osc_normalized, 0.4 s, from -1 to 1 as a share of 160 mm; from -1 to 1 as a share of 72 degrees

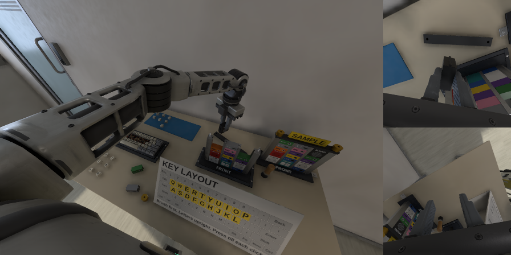R 300 -379 259, 0 0 -100, -94 35 0, 44. L 567 21 152, 0 0 -100, -64 -77 0, 21. Base. Head 19 45. Camera 117 27 555, 67 23 -71, 33 -94 0

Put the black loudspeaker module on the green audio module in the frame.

[0.000, 0.000, 0.000, 0.000, 0.000, 0.000, 0.20, -0.297, -0.351, 0.504, 0.001, -0.003, -0.388, 1.00, 0.000, 0.000, 0.000, 0.000, 0.000]
